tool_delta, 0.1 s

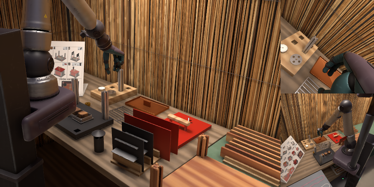R -120 445 1335, 1 100 0, 60 0 80, 35, tips 15 22 124, 24 71 125, 6 71 125, -10 41 66, -21 39 59. Base. Camera 654, 1 39 92, 100 -2 0

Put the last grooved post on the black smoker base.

R509517500500503522499t500500500i500500500r500500500l500499500 B500500500
